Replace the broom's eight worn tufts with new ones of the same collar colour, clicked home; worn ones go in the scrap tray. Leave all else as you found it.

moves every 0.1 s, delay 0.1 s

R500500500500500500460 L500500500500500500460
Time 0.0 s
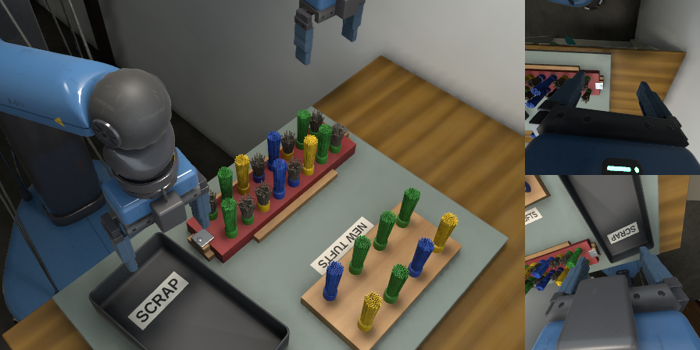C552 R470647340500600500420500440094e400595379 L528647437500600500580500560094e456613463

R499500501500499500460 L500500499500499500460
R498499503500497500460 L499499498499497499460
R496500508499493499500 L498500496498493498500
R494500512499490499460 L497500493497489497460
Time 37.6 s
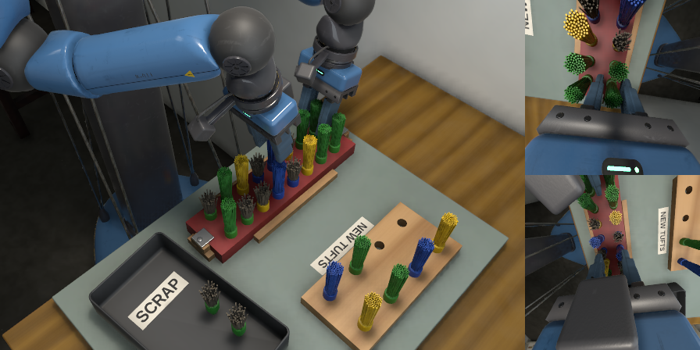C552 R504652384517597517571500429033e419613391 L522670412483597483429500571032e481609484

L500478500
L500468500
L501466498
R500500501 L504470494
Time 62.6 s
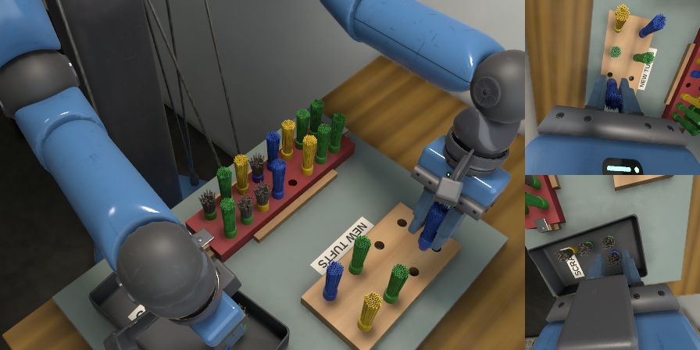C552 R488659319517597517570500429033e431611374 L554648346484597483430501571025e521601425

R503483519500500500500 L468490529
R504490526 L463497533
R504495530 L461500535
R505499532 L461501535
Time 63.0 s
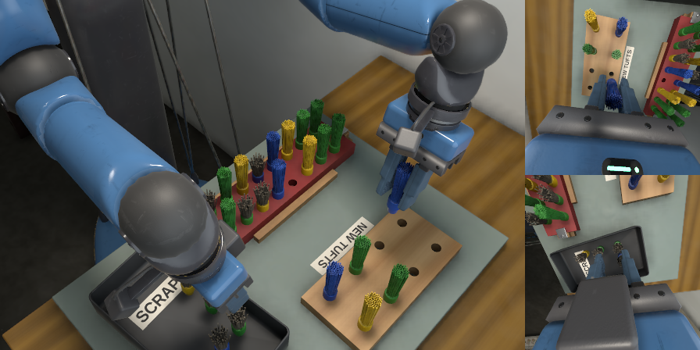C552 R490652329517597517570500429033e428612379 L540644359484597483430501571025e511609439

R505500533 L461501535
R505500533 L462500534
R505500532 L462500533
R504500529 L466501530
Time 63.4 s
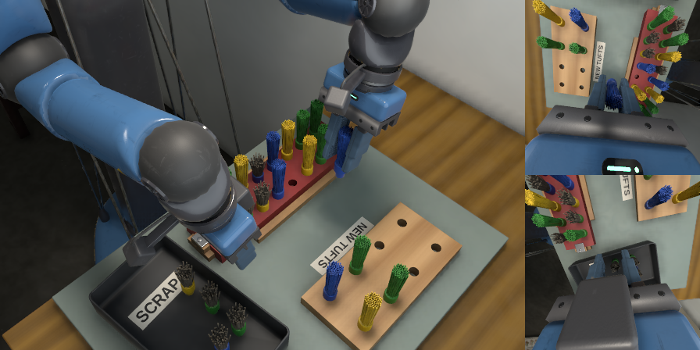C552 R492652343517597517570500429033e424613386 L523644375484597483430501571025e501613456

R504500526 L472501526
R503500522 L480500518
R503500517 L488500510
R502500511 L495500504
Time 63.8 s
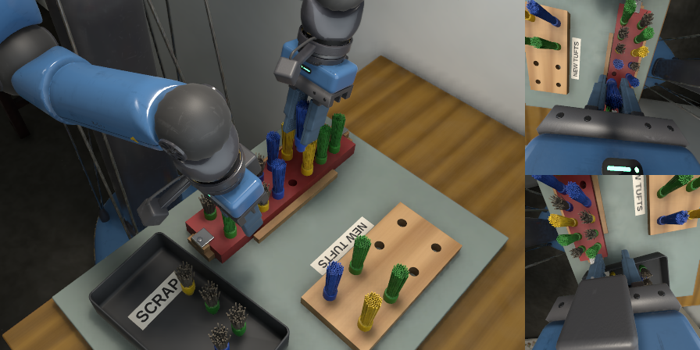C552 R494652355517597517570500429033e420613390 L512644385483597483430501571025e497613466

R502500506
L500500500
hold
hold
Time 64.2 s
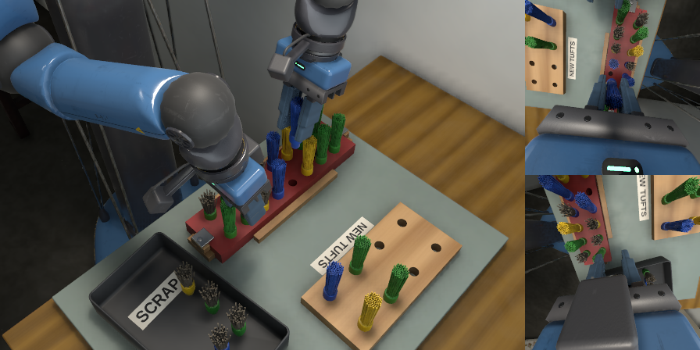C552 R494652356517597517570500429033e420613390 L512644385483597483430500571025e496613466

hold
hold
L500505500
L500512500
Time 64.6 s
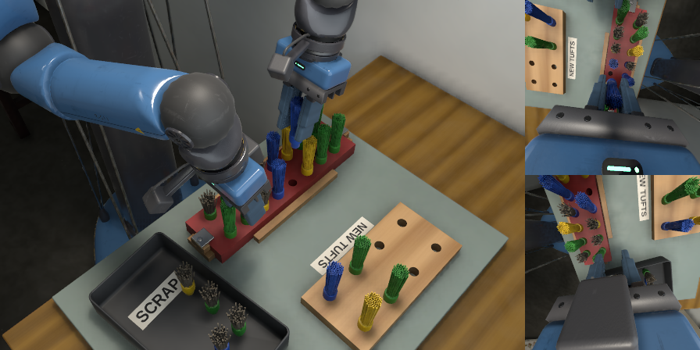C552 R494652356517597517570500429033e420613390 L512645385483597483430500571025e496613467

L500523501
L500533501
L500537500
L500536500
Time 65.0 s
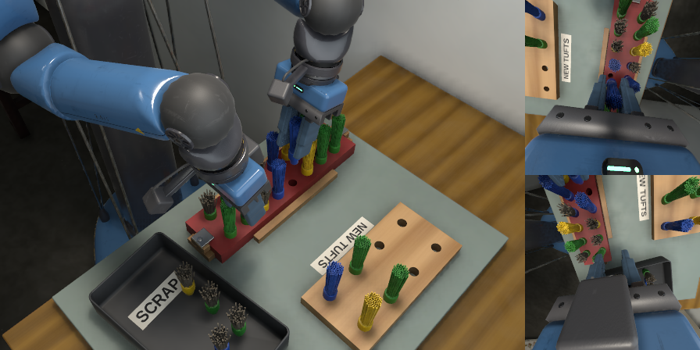C552 R494652356517597517570500429033e420613390 L512660385483597483430500571025e495613470

L500528500
L500518500
L500511500
L499508500
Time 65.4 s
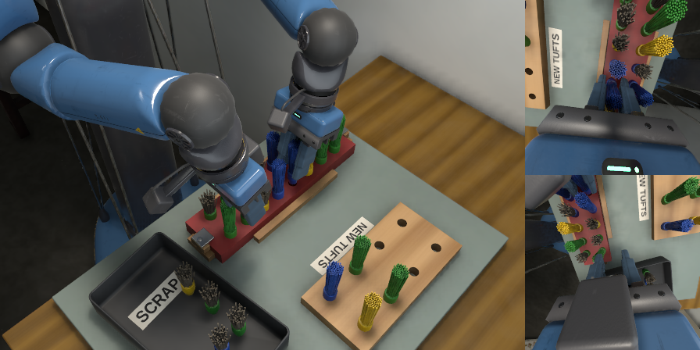C552 R494652356517597517570500429033e420613390 L512668385483597483430500571025e495613471

L499504500
hold
hold
L500503501
L500507500
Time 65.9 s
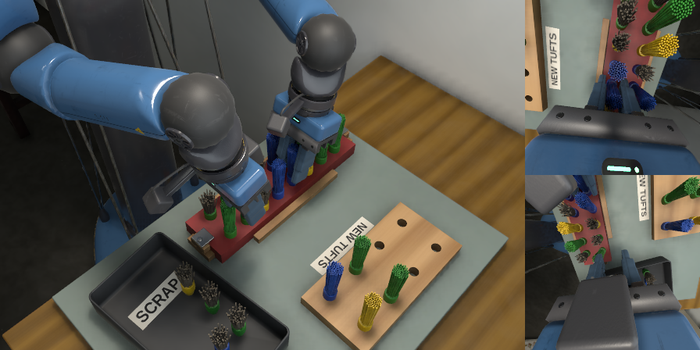C552 R494652356517597517570500429033e420613390 L511669385483597483430500571025e495613471

L500508500
L500508500
L499511500
L499514500
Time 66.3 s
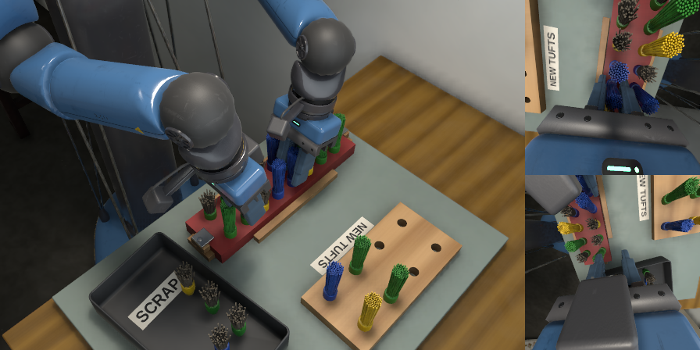C552 R494652357518597517570500429033e420613390 L511671385483597482430501571025e495613470

hold
L500515501
hold
hold
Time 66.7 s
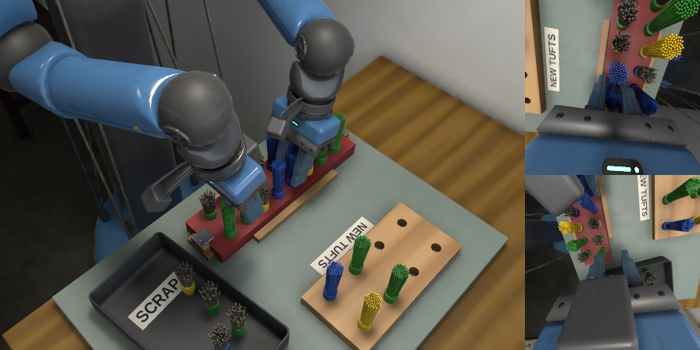C552 R494652357518597517570500429033e420613390 L511671385483597482430501571025e495613471

L500506501
L500500502
L500498502
R500499500
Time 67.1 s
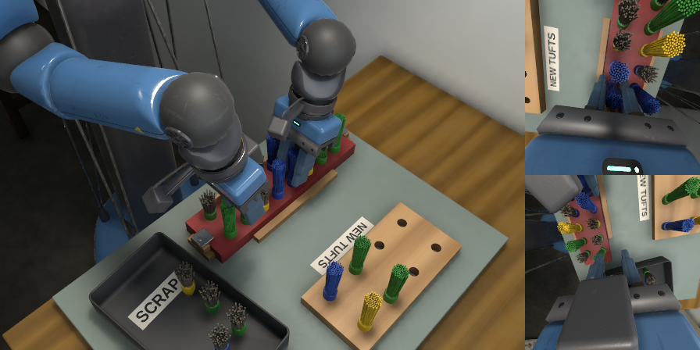C552 R494652356517597517570500429033e420613390 L512671385483597482430501571025e495613471

L500498501
hold
L500499501500500500500
hold
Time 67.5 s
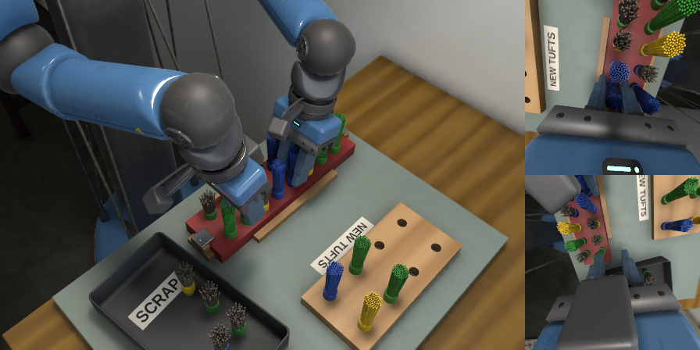C552 R494652356517597517570500429033e420613390 L512671385483597482430501571025e495613471

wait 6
L500500501500500500510
L500500501500500500507
hold
hold
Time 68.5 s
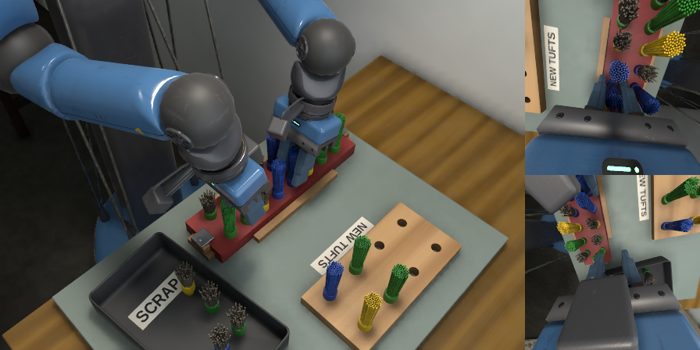C552 R494652356517597517570500429033e420613390 L512671385483597482430501571025e495613471

hold
L500499500
hold
L500496500
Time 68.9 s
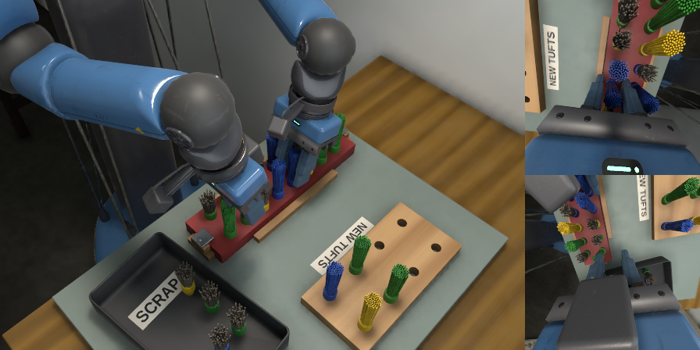C552 R494652357517597517570500429033e420613390 L512671385483597482430501571032e495613471

L500490500
L500481500501500500500
L499472500
L500467499
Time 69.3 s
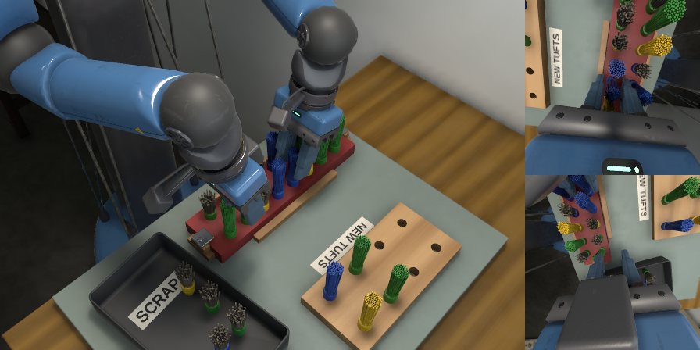C552 R494652356517597517570500429033e420613390 L512663385483597483430500571032e495613471

L502467497500500501503
R500500504 L509474489
R501499509 L518483478
R503499519 L523493471
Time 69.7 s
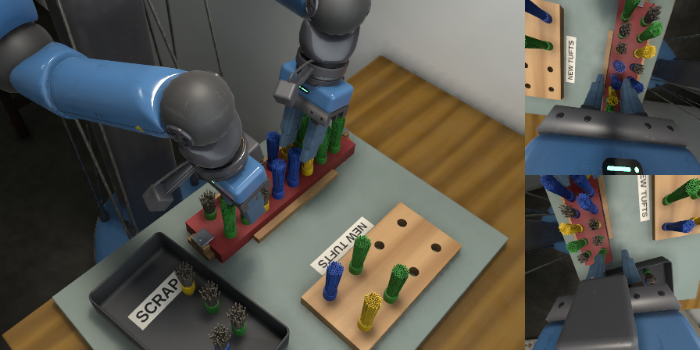C552 R494652358517597517570500429033e419613391 L515651380482597483430500571032e498613463

R505499531 L523500471
R506498541 L517505478
R507497548 L510507488
R507499549 L504506496
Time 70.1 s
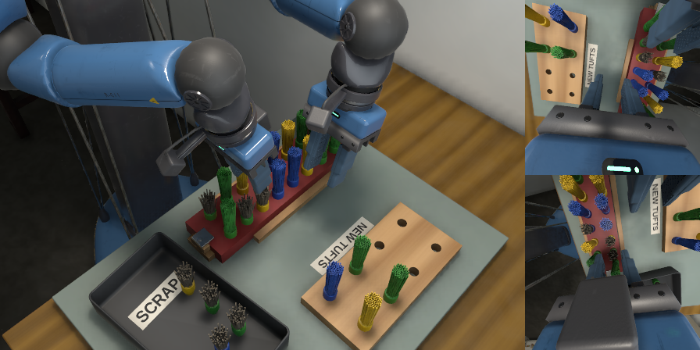C552 R497651375517597517570500429033e414613392 L523653370482597483430499571035e502612452

R506501544
R504503532 L500500500
R502506518
R501506508
